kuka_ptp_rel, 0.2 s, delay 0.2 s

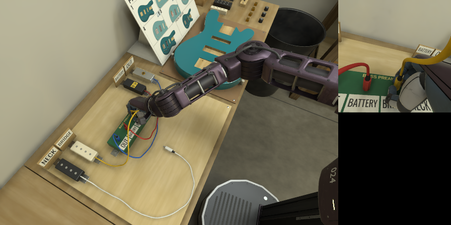R joints 75 27 -93 78 33 -60 107, 656 -78 37, 23 28 -93, 86 -50 7, 0, tips 15 30 91, 15 49 91, 5 37 64, -8 33 55, -18 33 49. Torso joints 712. Base. Camera 414 196 656, 18 -48 -86, -93 -38 1

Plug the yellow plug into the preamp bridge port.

PTP_REL {A1 1.51, A2 -2.21, A3 -1.45, A4 -2.47, A5 3.14, A6 -3.32, A7 -4.05}
SET_thumb({thumb_x -0.7, thumb_y -1.9, thumb_z 2.1})
SET_index({index_x -0.7, index_y 2.8, index_z 1.7})
SET_little({little_x 0.7, little_y 0.1, little_z -1.4})
